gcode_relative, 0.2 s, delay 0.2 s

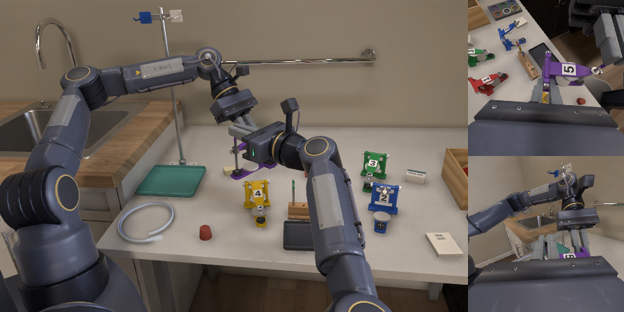R 472 176 276, -27 96 1, 96 27 -1, 5. L 550 236 213, 18 -65 -74, -97 -26 0, 11. Camera 111 -533 615, 40 80 -45, 88 -47 -7

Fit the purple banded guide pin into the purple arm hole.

T1 G91 G1 X0.2 Y0.3 Z-1.6 A0.4 B-0.2 C-0.1 S7.0
T2 G91 G1 X0.0 Y0.0 Z0.0 A0.0 B0.0 C0.0 S0.0
